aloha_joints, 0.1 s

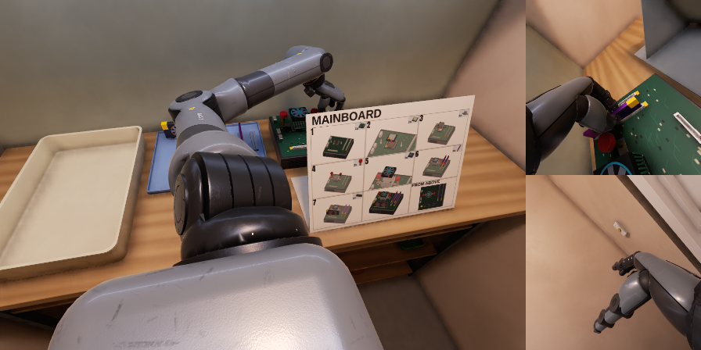R joints -3 30 35 138 -134 53 -93, 513 -296 405, 79 61 -4, 61 -79 8, 96, tips 17 -13 122, 29 106 123, 6 107 125, -18 107 121. L joints -24 69 31 83 90 -59 -31, 406 694 93, 4 1 -100, -100 4 -4, 0, tips 17 -39 123, 24 -56 125, 6 -56 124, -14 -43 56. Torso joints 647. Head 79 49. Camera 65 76 579, 13 64 -75, 98 -19 0
[-0.423, 1.208, 0.534, 1.455, 1.569, -1.030, -0.534, 0.00, 0.017, -0.039, 0.123, 0.024, -0.056, 0.125, 0.006, -0.056, 0.124, -0.014, -0.043, 0.056, -0.055, 0.528, 0.613, 2.404, -2.347, 0.923, -1.631, 1.00, 0.017, -0.013, 0.122, 0.029, 0.106, 0.123, 0.006, 0.107, 0.125, -0.018, 0.107, 0.121, 0.647, 1.377, 0.855]

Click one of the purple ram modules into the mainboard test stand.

[-0.421, 1.219, 0.506, 1.440, 1.586, -1.007, -0.542, 0.00, 0.023, -0.071, 0.106, 0.022, -0.036, 0.115, 0.006, -0.038, 0.114, -0.013, -0.043, 0.056, -0.049, 0.530, 0.607, 2.404, -2.354, 0.928, -1.627, 1.00, 0.017, -0.013, 0.122, 0.029, 0.106, 0.124, 0.006, 0.107, 0.125, -0.018, 0.107, 0.121, 0.647, 1.374, 0.856]
